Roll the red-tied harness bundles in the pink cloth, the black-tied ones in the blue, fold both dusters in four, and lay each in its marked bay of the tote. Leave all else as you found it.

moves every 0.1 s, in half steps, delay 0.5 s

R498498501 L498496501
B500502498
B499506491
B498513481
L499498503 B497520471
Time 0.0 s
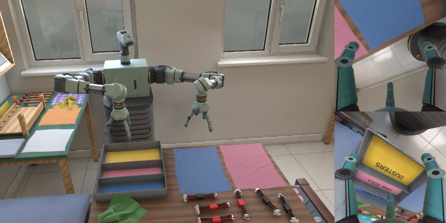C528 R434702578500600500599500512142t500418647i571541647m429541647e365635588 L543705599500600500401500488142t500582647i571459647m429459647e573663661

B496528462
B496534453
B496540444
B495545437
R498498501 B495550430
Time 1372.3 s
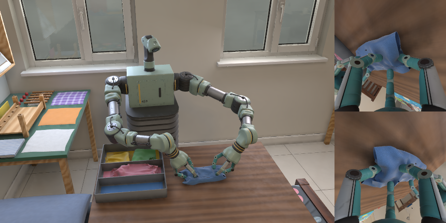C528 R524735529553585506584447511046t500469647i527515647m474516646e430689557 L560736532445583493582556510040t500528646i524485646m476486646e599679607

Rt500499501 Li501502501
hold
hold
Rm499497500 Li501502500
Rt500499500
Li501503500
hold
hold
Rm499496500
Rt500500499 Li501503500
Li501504500
hold
Rt500501500m498496499
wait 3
Rm499496500
Li501504499
hold
Rm499496501
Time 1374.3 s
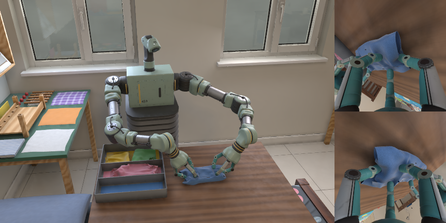C528 R524735529553585506584447511046t500469646i527515647m473516646e430689557 L560735532445583493582556510040t500528646i525486646m476486646e599679607

hold
Li500503500
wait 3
Ri499500499m500496500 L498500501499500498500
R498500501500500504500t500508500i491495500m508494500 L497498502500500493500t500496500i496502500m504502500
R501500502501500509500t500504499i493497498m506496498 L496498500501500483500
R502500503500500519500t500513495i482490492m518489492 L494496502503500472500t500496500
R505500504499500529500t500519492i475486486m526484486 L491494501504500462500t500496500i497503500m504502500
R504498502496502538500t500514495i483490492m517488492 L491494501505500456500t500496500i497503500m503502500
R504498502495502544500t500505499i494496498m504495499 L491494501504500455500t500501500i501501500m500501500
R502496503495502541500t500502500i498498501m502498501 L496496500505500459500t500496499i496505499m506504498
R502496503496500534500t500505499i496497500m504497500 L496496500503500467500t500491497i490509496m511507495
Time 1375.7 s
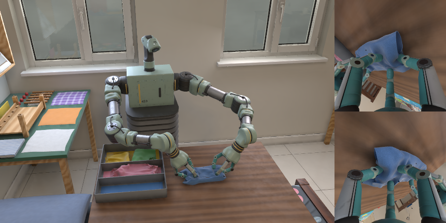C528 R524735529550586506586450511033t500475645i520512645m479514645e431688557 L560735532450586494586551511034t500524646i522486646m479488646e599677606

R499494503497500521500t500506499i495496499m506496499 L498498501503500479500t500487495i487510494m515509493
Rt500507498i492495497m508495497 Li489508495
Rt500509497i491495496m509495496 L498496501t500495498i494504497m506504497
R497500502t500506498i493496497m507496497 Lt500499500i499501500m501501500
Rt500503499i497498499m503498499 Lt500501502i502500502m498500502
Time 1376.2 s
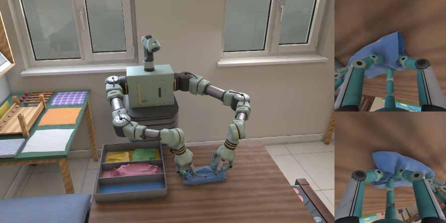C528 R524735529527596503595473512006t500486642i508505640m492505640e444677557 L559735532474597497596526512021t500519645i516489645m485491645e597671601

Rt500501500i499499501m501499501 Lt500502501i503499502m497499502
Rt500500501i501501502m499500502 Lt500502501i503498502m497499502
Rt500499501i503501502m497501502 Lt500501501i503498502m497499502
Rt500499501i503501502m497501502 Lt500501501i503498502m497499502
Ri503502502m496502502 Lt500501501i504498502m497499502
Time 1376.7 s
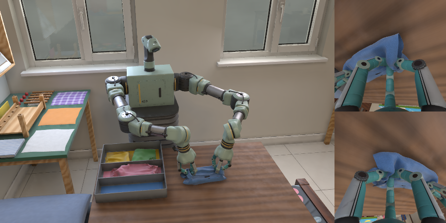C528 R524734529523597502597477512004t500487644i507505642m492505642e447675558 L559735532479598498597521512007t500513644i510494642m492494642e596670600

Ri503501502m497501502
Rt500499500m497500502
Ri503501502m497501502 Lm498499501
Ri504501502
Li502500501
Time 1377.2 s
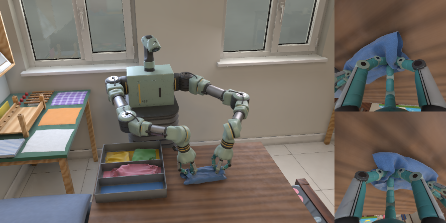C528 R524734529523597502597477512010t500484646i509507644m490507644e447675558 L559734532479598497597521512014t500515646i513491645m488493645e596670600

Rm496501502
Lt500501501
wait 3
Lt500499500
hold
Li501500501
hold
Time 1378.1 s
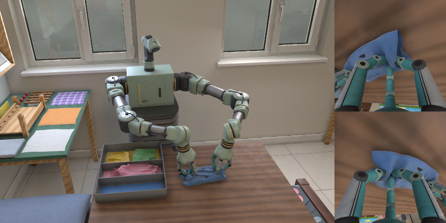C528 R524734529523597502597477512012t500483646i510507644m489508644e447674558 L559734532479598498597521512016t500516647i514491645m488492645e596670600

hold
Lm499500501
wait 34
Rt500497501i506502502m495501502 Lt500502500i503499501m496498501
Rt500489502i513506503m488506503 Lt500511500i510495501m489494501
Rt500481501i521510502m480510502 Lt500520500i518491501m481489501
Rt500481500i519510501m479510502 Lt500520500i518491501m481490501
Rt500488499i515508500m480508501 Li516492501m487493500
Ri509505499m483506501 Li513493501
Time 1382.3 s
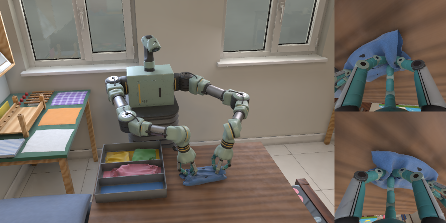C528 R525734529523597502597477512016t500482646i512508645m488509644e447674558 L559734532478598497597522512017t500517647i514490645m487492646e596670600

Ri504502500m485505501 Li511495501
Ri501500500m489503501 Li508496500
Ri499500500 Li505498500
Rt500501500i498499500m497501501
R498496501t500505499i494497499m506496500 L498496501i501501500
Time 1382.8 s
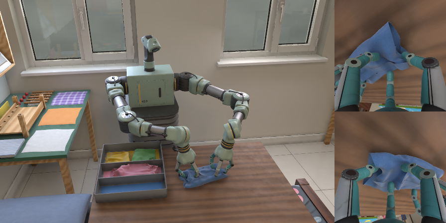C528 R524735529523597502597477512061t500461647i534520646m467520645e447675558 L559735532479598498597521512061t500539647i534480646m467481647e596670600

Rt500509498i490494498m512493499 Lt500498500i501500500m502501500
Rt500510498i488493497m514492498 L498494501t500494499i494503500m506504499
R497494502i493496499m510494499 L499494503t500491498i490506499m510506498
Rt500503500m505497500 L499492503
R495494503t500501501i500500501m501499501
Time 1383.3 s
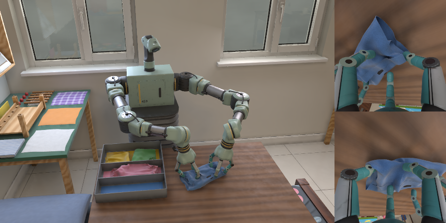C528 R524735529522597502597477512063t500462646i533519646m463522646e447675558 L559735532479598498597521512066t500539647i539477646m466481647e596670600

R495494503i501501501 L499492503t500498500i498501500m502501500
R495492503i502501501m499500501 Lt500499501m500500501
L499494503t500508502i503498501m491495502
R497492502 L501494502t500510501i504497501m490494501
R495492503501500502500t500500501 L501492502499500498500m492495501
